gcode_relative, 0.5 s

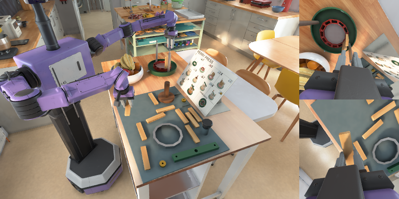R 482 44 1082, -5 25 -97, 87 49 8, 26. L 394 735 1142, 6 -1 -100, 99 -11 6, 22. Base. Camera 938 -472 1674, -41 66 -64, 85 52 -1

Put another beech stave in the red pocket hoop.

T1 G91 G1 X-34.8 Y28.9 Z20.5 A13.5 B7.6 C-12.8 S0.0
T2 G91 G1 X33.3 Y-105.3 Z35.4 A-2.4 B-9.7 C-13.8 S34.0
